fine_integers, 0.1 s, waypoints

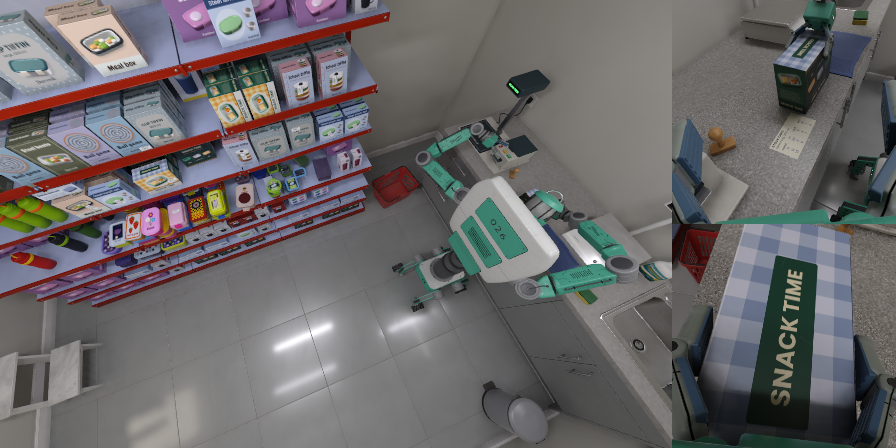R 480 101 131, 0 83 -56, 100 0 0, 94. L 344 443 298, 48 -84 -25, -84 -52 13, 116. Base. Camera -948 -124 1529, 13 37 -92, 93 -36 -1
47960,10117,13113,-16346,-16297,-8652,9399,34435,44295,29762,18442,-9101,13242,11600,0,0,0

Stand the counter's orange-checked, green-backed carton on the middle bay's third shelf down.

48042,10141,13074,-16180,-16308,-8641,8802,34444,44288,29757,18445,-9112,13248,11600,0,0,0
